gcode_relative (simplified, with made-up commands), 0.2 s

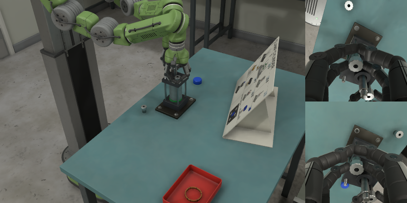R 612 -46 184, 0 0 -100, -91 -43 0, 0, tips 19 -7 141, 18 3 140, -18 18 146, -18 -17 145. L 533 49 185, 0 0 -100, 91 42 0, 0, tips 18 6 141, 18 -3 139, -18 -18 146, -18 17 146. Base. Camera 1224 -984 935, -49 62 -61, 81 59 -5

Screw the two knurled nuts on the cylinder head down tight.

G4 P0
